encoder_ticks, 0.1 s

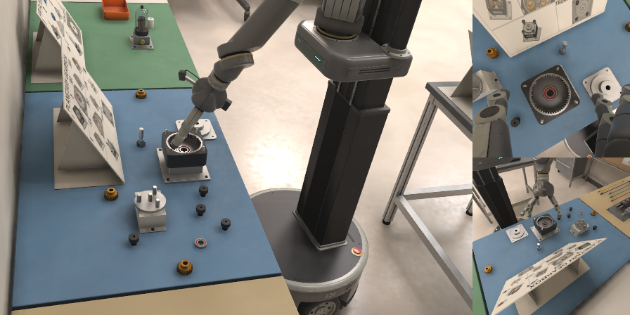R joints -53 45 -34 119 4 13 146, 571 110 148, 33 -25 -91, -61 -79 0, 152, tips 0 -93 176, 30 125 157, 0 90 178, -30 125 157. Torso joints 885. Base. Camera 1038 1364 1044, -37 -72 -59, -92 37 12
1447,2555,1656,3406,2093,2196,3709,152,0,-93,176,30,125,157,0,90,178,-30,125,157,885,0,0,2048

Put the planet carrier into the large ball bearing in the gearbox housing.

1498,2508,1700,3420,2071,2152,3652,140,0,-81,176,30,125,157,0,78,178,-30,124,157,885,0,0,2048
